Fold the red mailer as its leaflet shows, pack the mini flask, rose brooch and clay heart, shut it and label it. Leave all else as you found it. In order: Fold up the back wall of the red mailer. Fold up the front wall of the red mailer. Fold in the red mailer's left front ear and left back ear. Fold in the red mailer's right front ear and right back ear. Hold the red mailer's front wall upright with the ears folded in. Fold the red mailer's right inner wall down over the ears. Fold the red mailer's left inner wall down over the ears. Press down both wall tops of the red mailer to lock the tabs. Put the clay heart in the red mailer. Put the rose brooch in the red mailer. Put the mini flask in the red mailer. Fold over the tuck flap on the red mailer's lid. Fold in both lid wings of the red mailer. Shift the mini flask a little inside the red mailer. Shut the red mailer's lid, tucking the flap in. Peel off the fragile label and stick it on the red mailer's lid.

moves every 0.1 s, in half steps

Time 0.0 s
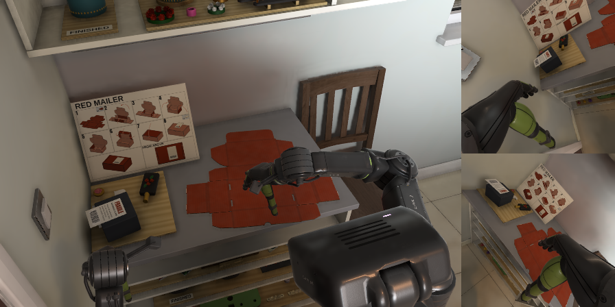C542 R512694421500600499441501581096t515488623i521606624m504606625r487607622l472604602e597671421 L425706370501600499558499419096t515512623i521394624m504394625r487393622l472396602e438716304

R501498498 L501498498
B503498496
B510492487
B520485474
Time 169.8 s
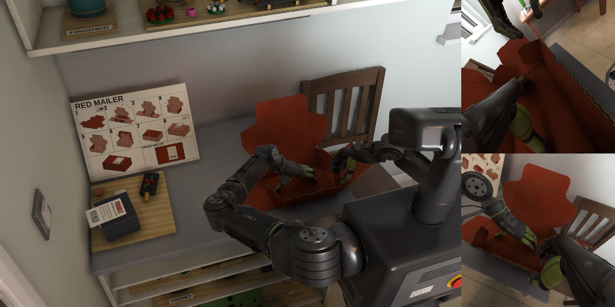C542 R577725470465593486471504596038t515521624i521574625m504573625r487574622l472576609e665723444 L548755485501600502406502466096t515536606i521370607m504370608r487369605l470376585e488697414

R452538476504500502500
R466542478505500503500 Lt500499500
R482542483 Lm503503502
R491540491504500502500
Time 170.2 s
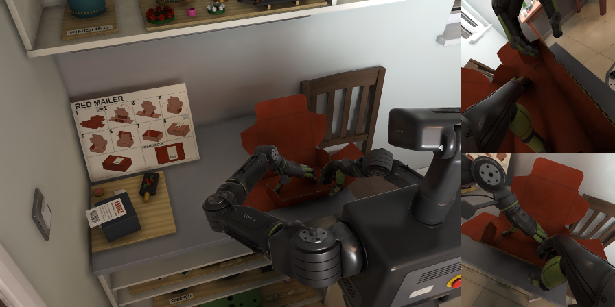C542 R570734466464593488471501596038t515521624i521574625m504573625r487574622l472576609e661728440 L548755485501600502406502466096t515536606i521370607m504370608r487369605l470376585e487697414

R496536500
R498534504502500501500 Lt501499501
R499526502502500501500
R500512500
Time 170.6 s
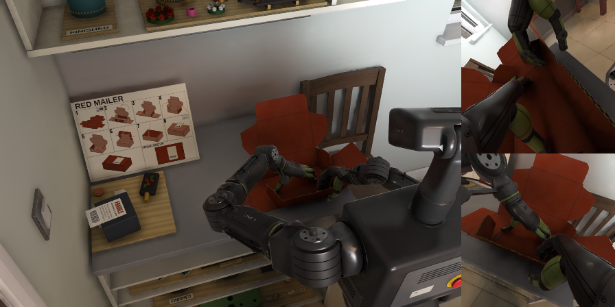C542 R570741467464593490471499596038t515521624i521574625m504573625r487574622l472576609e663731436 L548755485501600502406502466096t515536606i521370607m504370608r487369605l470376585e487698414

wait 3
Lm502502503
hold
Lt501500501
hold
hold
R498496508498500499500t500505500i500495500m500495500r500495500l500494500 Lm502503502
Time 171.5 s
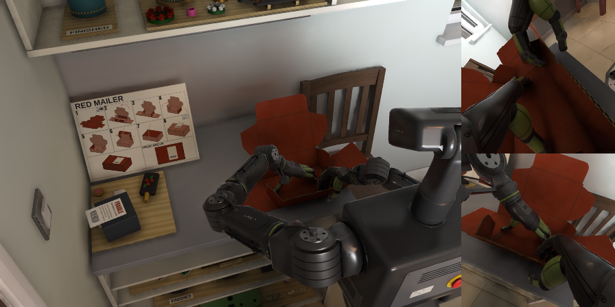C542 R570741467464593490471499596038t515521624i521574625m504573625r487574622l472576609e663731435 L548755485501600502406502466096t515536606i521370607m504369608r487369605l470376585e487697414

R497494516496500498500
R494494517496500498500m500495500r500494500l500494500
R494496517494500499500t500504500i500495500m500495500r500494500l500495500 Lm502503502
R496496518492500498500t500504500i500495500m500495500r500494500l500495500
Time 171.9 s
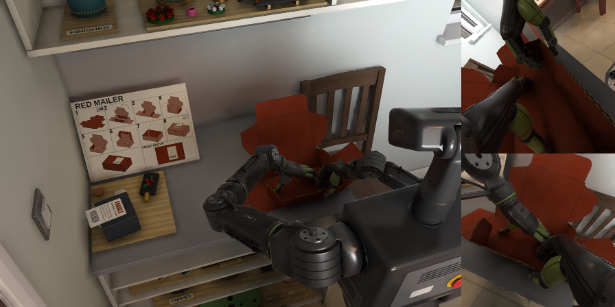C542 R569740471465592485471504596026t515526624i521567625m504566625r487566622l472568609e661729438 L548755485501600502406501466096t515537606i521370607m504369608r487369605l470376585e488697414

R496498518491500496500t500504500m500495500r500494500l500495500 Lm501504503
R498498510495500497500t500499500i500495500m500495500r500494500l500495500
Ri500495500m500495500r500494500l500495500
Ri500495500m500495500r500494500l500495500
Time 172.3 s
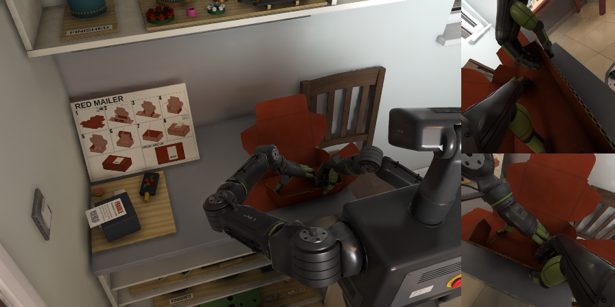C542 R568740473466592482471508595020t515526625i521561625m504560625r487559622l472562609e659728440 L548755485501600502406501466096t515537606i521370607m504369608r487369605l470376585e488697414

R500500500i500495500m500495500r500494500l500495500
R500502500495500497500i500495500m500495500r500494500l500495500
R499506502486500496500i500495500m500495500r500495500l500495500
R498506504485500495500i500495500m500495500l500495500
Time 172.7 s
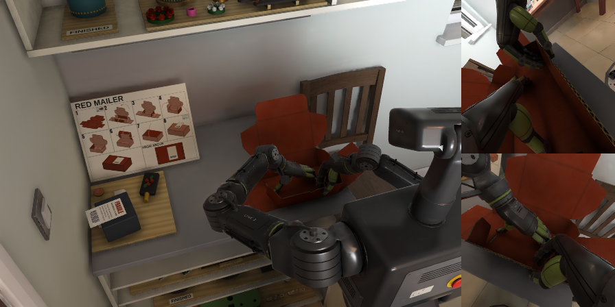C542 R568741473468592476471514595015t515525625i521555626m504554626r487552622l472556609e657728441 L548755485501600502406501466096t515537606i521370607m504369608r487369605l470376585e488697414

R499506502486500496500i500494500m500495500
R500502500492500498500t500508499i500498499m500499499r500498500l500496500
R500500500t501519495i500494496m500498497
Rt503531489i499489493m500496496
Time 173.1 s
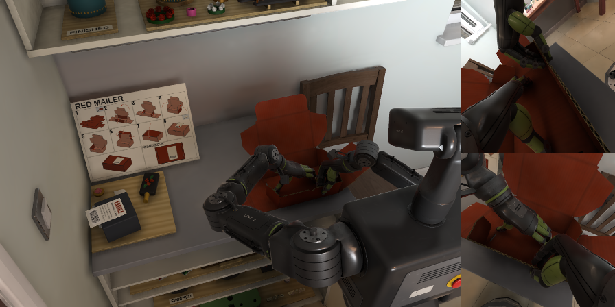C542 R568742474469591472471519594002t515533623i520549623m504551624r487551623l472551609e656727442 L548755485501600502406501466096t515537606i521370607m504369608r487369605l470376585e488697414

Rt504533485i499486492m501493496r501495497
Rt504529487r502493497 Lm501505504
Rt504529486i499487494m501491496r502492496l500498500
Ri498487494 Lt500498501i500502501r500502501l500501501
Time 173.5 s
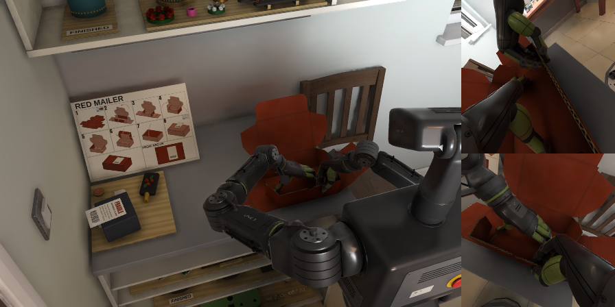C542 R568742474469591472471519594000t516536623i522547623m505550624r488551622l472550609e656727442 L548755485501600502406502466096t515537606i521370607m504369608r487369605l470376585e488697414

R501502498r501493497 Lt500491508i500513510m500513511r500512510l502511511
R501504498t503530486r501494497 Lt500488510m500513510l502511511
R501508498l501498499 Li500512509m500513510r500512509l501512510
R501512498 Lt500488508i500515509m500517510r500513508l500511508
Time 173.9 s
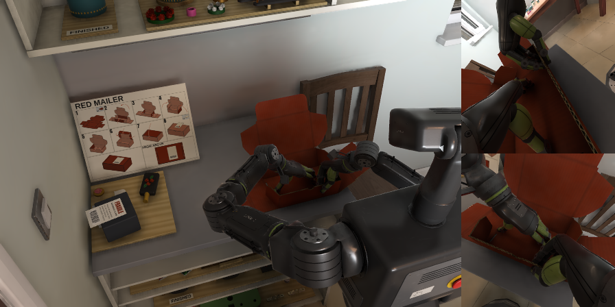C542 R568742474468591473471518594000t516535623i520547623m505550623r488551622l473549609e656728442 L548754485502600502406503466096t515534609i521378614m504372613r487381614l472392599e487697414

L497506492t500488508i500516509m500518510r500513508l500514509
R501512498 L495482491t501487508i500516509m500519510r500513506e495480506
L490460493496498505500t501490506i500515507m501519508r500514503l500508504e488470503
L489436495497496501500t501492505i500513504m501516505r500512501l500502501e481464498
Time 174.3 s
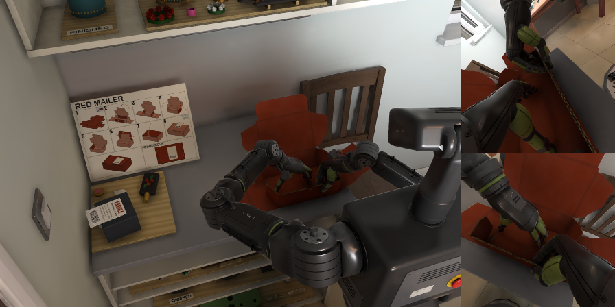C542 R568742474468591472470518594000t516535623i520547623m505549623r488550622l473549609e656728442 L547748484501600501406501466096t515520618i521395624m504392624r487397621l472404607e486694414

L477418494502484496500t500492505i500511502m500513502r500512500l500502501
L456412486506468492500t500492504m500511500r500506500
L440414483506458487500t500487504i500505500m500505500r500504500
L433420482506456483500t500487502i500504500m500505500
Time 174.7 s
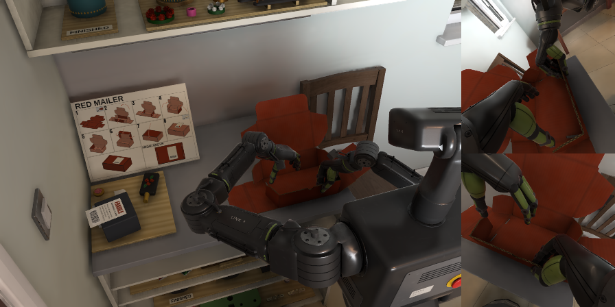C542 R568742474468591472471518594000t516535623i520547623m505549623r488550622l473549609e656728442 L537729482508600506418510443089t515509624i521406626m504404625r487406621l472405607e475687405

L435440488502456477500t500491501m500504500
Rt504530486r500496498 L440466492494458471500t500494500
L443488494487462466500t500498500m500501500e474502446
L445502495487464461500t500485501i500508500m500504500
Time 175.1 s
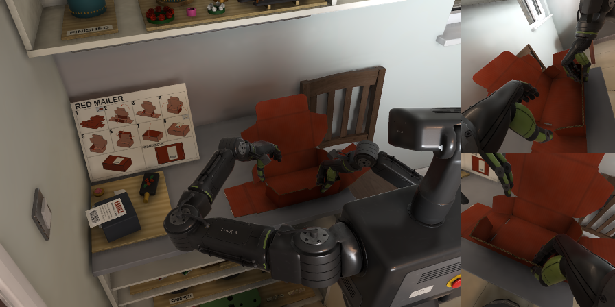C542 R568742474468591472471518594000t516535623i520547623m505549623r487550622l473549609e656728442 L525722480526596506440521422078t515501624i521407626m504407625r487407621l472405607e467685391

L448508494487466461500t500497500i500501500m500501500
L448508494487466461500t499500500i500499500
L447506495487466461500t500505499m500498500
L450508494487466461500
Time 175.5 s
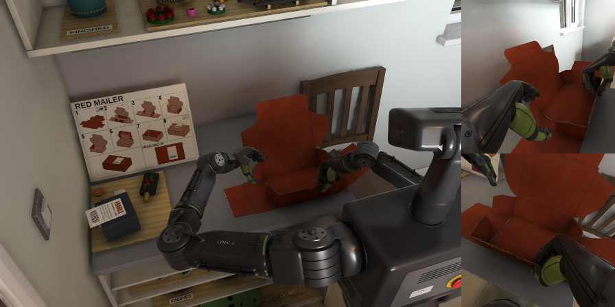C542 R568742474468591472471518594000t516535623i520547623m505549623r487550622l473549609e656728442 L513724479555583508475526407074t515498624i521408626m504408625r487407621l472405607e464689381

L453514496489466462500t500501500
L455522501489466462500
L459536508487464461500
L466550515487466461500
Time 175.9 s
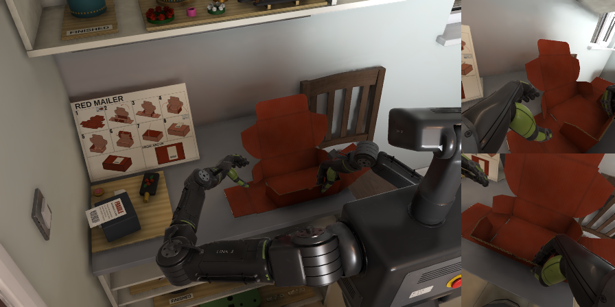C542 R568742474468591472471518594000t516535623i520547623m505549623r487550622l473549609e656728442 L504730480574565518508519402076t515499625i521408626m504408625r487407621l472405607e463694374

L473556521488468464500
L477558522487470466500
L484542515491478476500e511524505
L496518505
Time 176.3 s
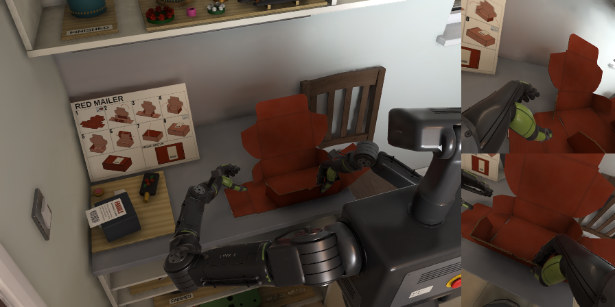C542 R568742474468591472471518594000t516535623i520547623m505549623r487550622l473549609e656728442 L500740485582550529529507405076t515499625i521408626m504408625r487407621l472405607e467702374

L500500500500498500500
hold
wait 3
L504496500
hold
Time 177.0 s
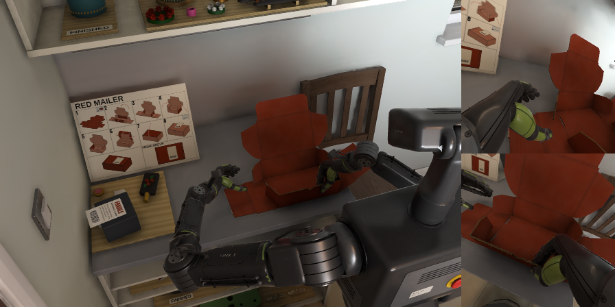C542 R568742474468591472471518594000t516535623i520547623m505549623r487550622l473549609e656728442 L500740485582550529529507405076t515499625i521408626m504408625r487407621l472405607e467702374

hold
L504498500
L525504507
Rm500492496r501496499l500500501 L550512512
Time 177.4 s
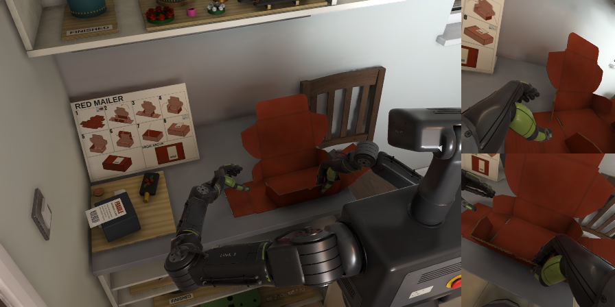C542 R568742474468591472471518594000t516535623i520547623m505549623r487550622l473549609e656728442 L502740485582550529529507405076t515499625i521408626m504408625r487407621l472405607e467702375

L558516503500502500500
L555512486
L543506460
Ri499487494l500499499 L533500447
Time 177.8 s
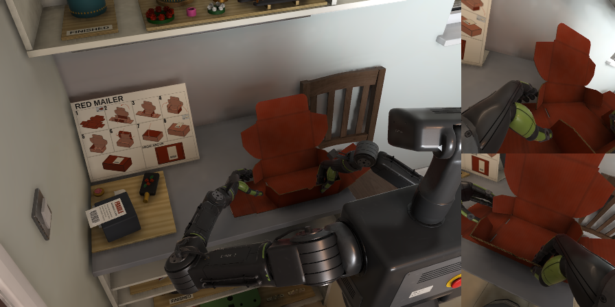C542 R568742474468591472471518594000t516535623i520547623m504549624r487550622l472549610e656728442 L514743480582550528529507404076t515499625i521408626m504408625r487407621l472405607e467703373

L537498468
L545498499
L547496517
L545498521
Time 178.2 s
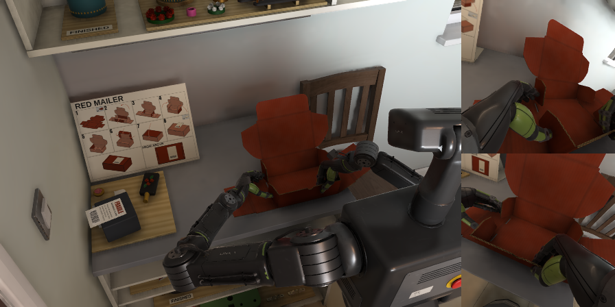C542 R568742474468591472471518594000t516535623i520547623m504549623r487550622l472548609e656728442 L523743480582550528529507404076t515499625i521408626m504408625r487407621l472405607e466701374

L542498519
L541498517
L542498515t501500500
L538498513
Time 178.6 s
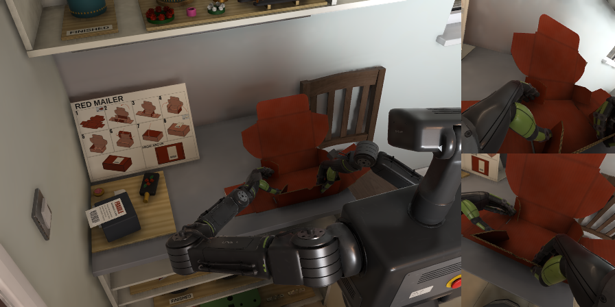C542 R568742474468591472471518594000t516535623i520547623m504549623r487550622l472548609e656728442 L530743483582550528528507404076t514498625i521408626m504408625r487407621l472405607e467697382

L523500508
hold
hold
Li501499499
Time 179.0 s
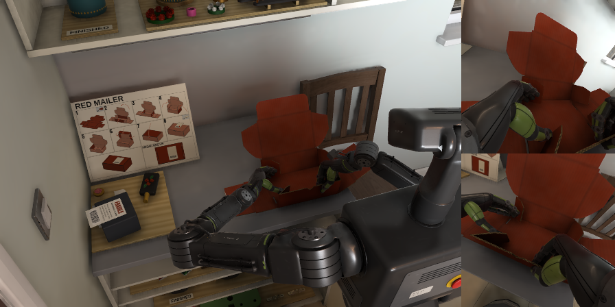C542 R568742474468591472471518594000t516535623i520547623m504549623r487550622l472548609e656728442 L533743484582550528528507404075t515498625i521408626m504408625r487407621l472405607e467695385

hold
L503498499t501501499
hold
Rt503530486i499487493 Li499500501
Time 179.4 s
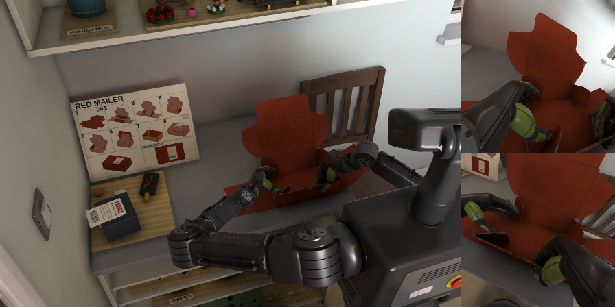C542 R568742474468591472471518594000t516535623i520547623m504549623r487550622l472548609e656728442 L533743484582550528528507404076t515498624i522407625m504408625r487407621l472405607e467695386

Lt500502500
hold
hold
hold
hold
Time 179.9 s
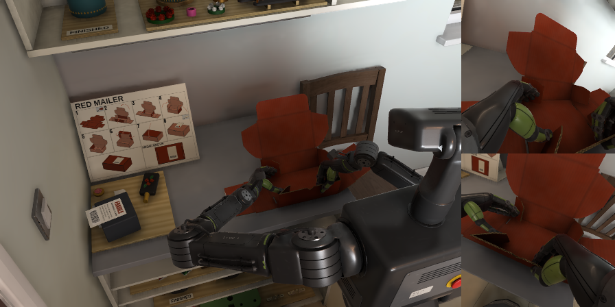C542 R568742474468591472471518594000t516535623i521547623m504549623r487550622l472548609e656728442 L533743484582550528528507404076t515499624i521408626m504408625r487407621l472405607e467695385

hold
L503500499
hold
Lt500501500
Lt500500501i500500499
hold
L504500502
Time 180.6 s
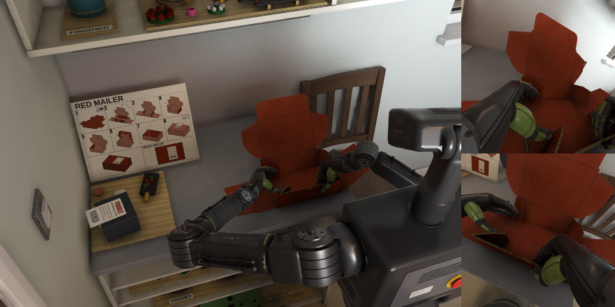C542 R568742474468591472471518594000t516535623i521547623m504549623r487550622l472548609e656728442 L533743484582550528528507404076t515499625i521408625m504408625r487407621l472405607e467695385

L505500509500502500500
L505498509i500500501
L502496505500502500500
hold
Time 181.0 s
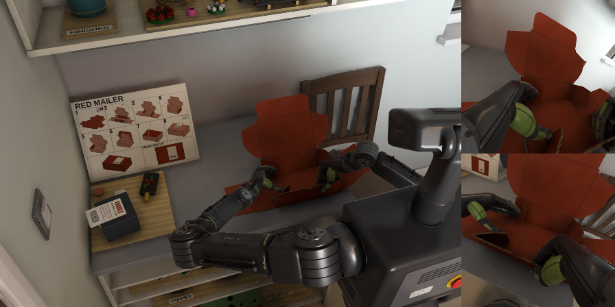C542 R568742474468591472471518594000t516535623i521547623m504549623r487550622l472548609e656728442 L533744486582550527527507404076t515499625i521407625m504408625r487408621l472405607e468697386

hold
L503498499t500501499
hold
hold
L480494491
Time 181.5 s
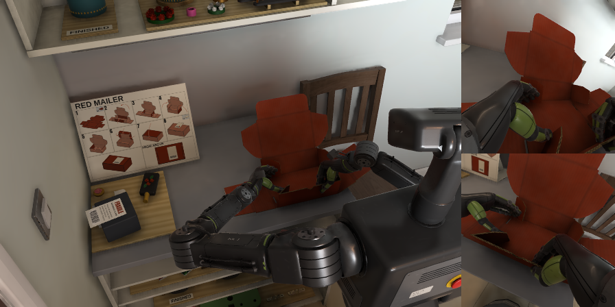C542 R568742474468591472471518594000t516535623i521547623m504549623r487550622l472548609e656728442 L533744486582550527527507404076t515499624i521408626m504408625r487408621l472405607e468697386

L456492482
L444490479e491514452
L442488478e491504458
L439478479t500499500e489498457
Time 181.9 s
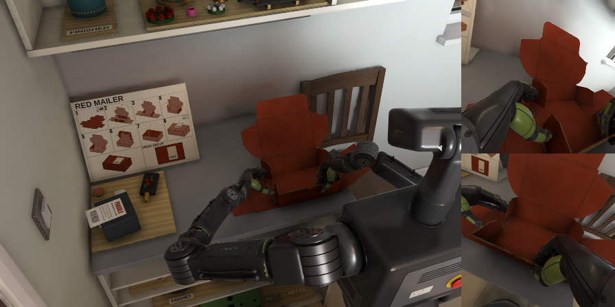C542 R568742474468591472471518594000t516535623i521547623m504549623r487550622l472548609e656728442 L522742482582550527527507404076t515499624i521408626m504408625r487407621l472405607e466700377

L439470481501502503500e489490462
L454468485508508512500
Rt502530486m501491495r500497499l501499500 L473472492515514525500
L494482495518518533500
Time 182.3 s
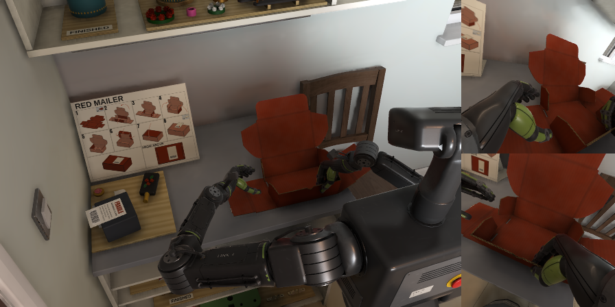C542 R568742474468591473471518594000t516535623i521547623m503549624r487550622l472548609e656727442 L511736478579556525520515403076t515499624i521408626m504408625r487407621l472405607e464697371

L506488501521518536500
L513494501521520536500
L515492500521520536500
L515492500523520537500
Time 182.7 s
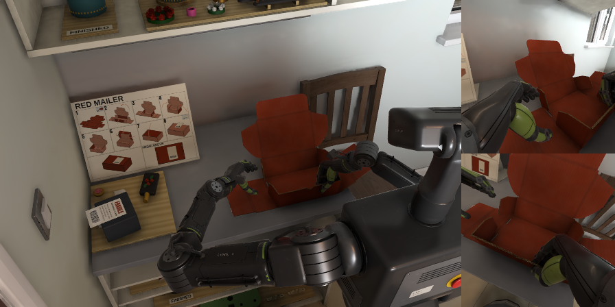C542 R568742474468591473471518594000t515535623i521547623m502549624r487550622l473548609e656727442 L512735479565572525499533406076t515499624i521408626m504408625r487407621l472405607e464697372

Ri499487493l499500500 L515494500523520537500
L515494500521520536500
L515494500521520536500
L513494500521520536500
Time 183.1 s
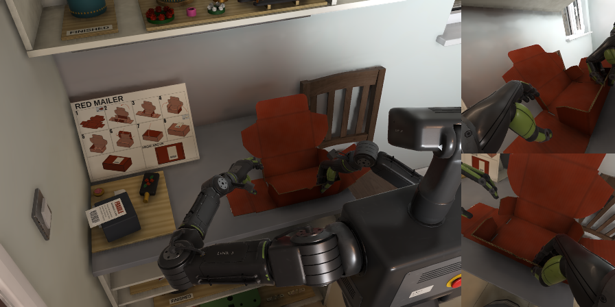C542 R568742474468591473471518594000t515535623i519547623m502549624r487550622l472548609e656727442 L514735479547583529474545415076t515499624i521408626m504408625r487407621l472405607e464696373

L513494500521520536500e497488507
L514496498519520535500
L512496499516516532500
L509498500511510518500
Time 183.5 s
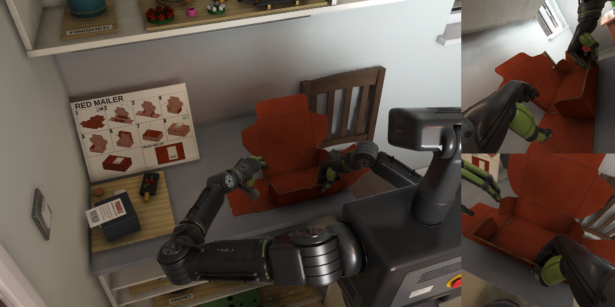C542 R568742474468591473471518594000t515535623i519547623m502549624r487550622l472548609e656727442 L516734479529588537450547427076t515499624i521408626m504408625r487407621l472405607e464694375

hold
Rt502530486m503490494l499500500 L501498498
hold
L503498499
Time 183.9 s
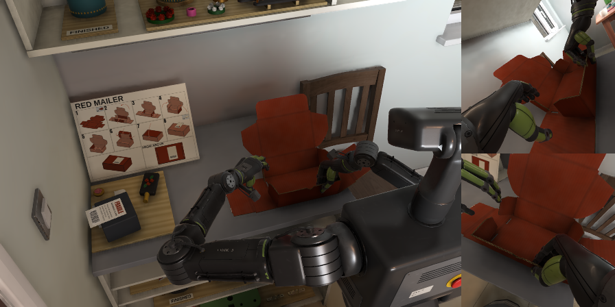C542 R568742474468591473471518594000t515535623i519547623m502549624r487550622l471548609e656727442 L516734479528588538448547429076t515499624i521408626m504408625r487407621l472405607e464694375

hold
Ri500486493l502500500 Lt505498501i500497499
Lt532479500i502483495m500490501r500496500
Lt553453487i503469488m500470497r499485498l498495498
Lt551430468i505461480m500456489r497464489l493485491
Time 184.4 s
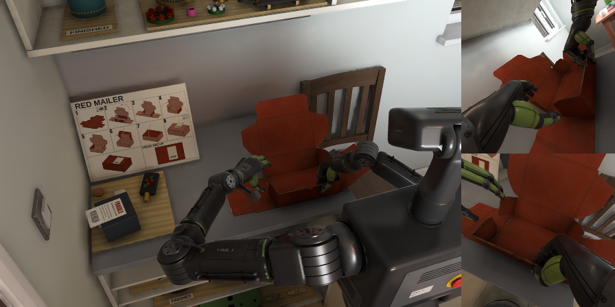C542 R568742474468591473471518594000t515535623i520547623m502549624r487550622l473548609e656727442 L516734479528588538448547429068t557470620i523385618m504388625r487397621l471403606e464694375

Lt518422454i504470481m500453478r496457480l491479485
Lt489438459i502483487m501472484r497469483l491480483
Lt480465477i501491491m501488490r498483486l494484485
Lt488486490i501493493m500494494r499493493
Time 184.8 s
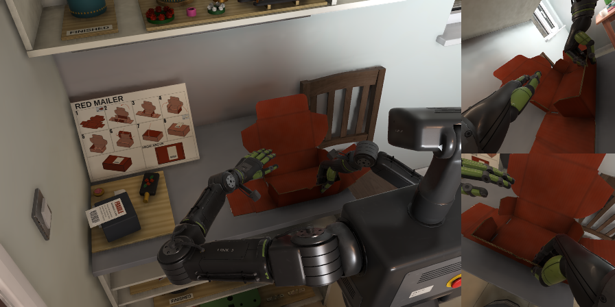C542 R568742474468591473471518594000t515535623i520547623m502549624r487550622l473548609e656727442 L516734479528588538448547429027t559398575i526360601m505351607r483358601l462382591e464694375

Lt494496498m500495495
R503514497495502496500 L508504506t497499500l499497496
R504514500489502495500t501530486m503489493r501498500 L519518520
R504514502487500494500 L528528530
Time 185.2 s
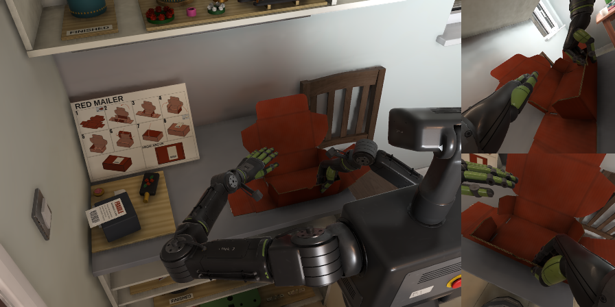C542 R568742474469590470471521594000t515535623i520547623m503549624r487550622l473548609e655727442 L518736481528588538448547429029t555396574i527356597m504346602r483355598l461380589e465696377

L532530535
R503512497m501491495r500497499 L528530530
L523532522
L516528512
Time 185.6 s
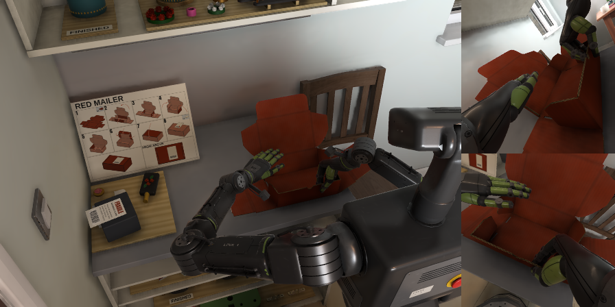C542 R568742475470590468471524593000t515535623i520547623m505549623r487550623l473548609e654727443 L524744488528588538447547429030t555396574i527356597m504346602r483355598l461380589e469701384

L511522505500502500500
L506520501
L504520500
L504514500
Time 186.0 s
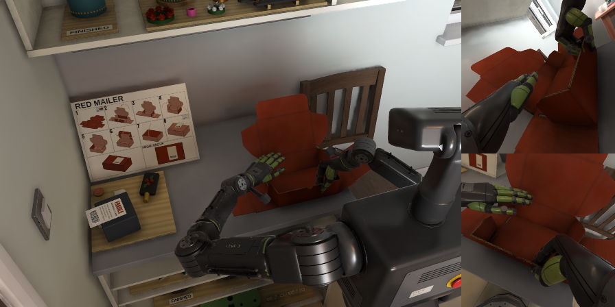C542 R568742475470590468471524593000t515535623i520547623m505549623r486550623l473548609e654727443 L525749488528588537447547429030t555396574i527356597m504346602r483355598l461380589e472704385

hold
L502500501
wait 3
Rm500492496r501496498
L498496499
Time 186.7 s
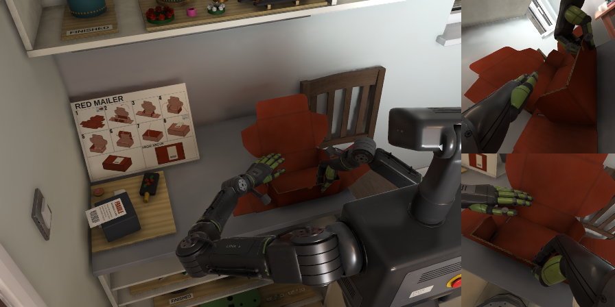C542 R567742475470590468471524593000t515535623i520547623m505549623r486550623l473548609e654727443 L526750489528588537447547429030t555396574i527356597m504346602r483355598l461380589e472705386

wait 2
L503498499
hold
L503498499
L502504496
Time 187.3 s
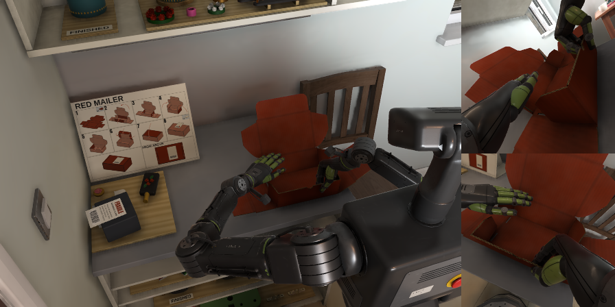C542 R567742475470590468471524593000t515535623i520547623m504549624r486549623l473548609e654727443 L525750489528588537447547429030t555396574i527356597m504346602r483355598l461380589e472705386

L503508493
L503508488
L505506485
L507506481l499498497e491490491
